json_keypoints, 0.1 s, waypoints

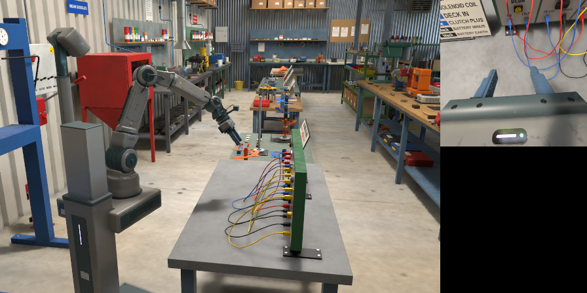R 499 -367 280, 18 -55 -82, -95 -31 0, 60. Base. Camera -1160 -1116 773, 86 44 -28, 46 -89 0
{"arm": {"points": [477.8, -301.6, 378.6, 536.9, -354.9, 280.3, 461.3, -379.8, 280.6]}, "base": [0.0, 0.0, 0.000]}

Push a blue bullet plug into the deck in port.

{"done": true}
